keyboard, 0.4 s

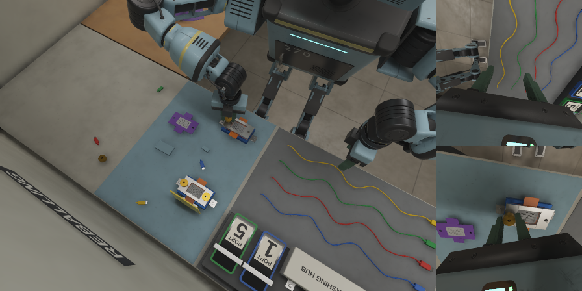R 33 754 448, 0 100 0, 98 0 -19, 25. L 374 660 260, 0 100 0, -53 0 -85, 64. Base. Camera 811, -1 91 41, 100 1 0

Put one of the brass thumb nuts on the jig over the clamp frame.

R> f4 x12
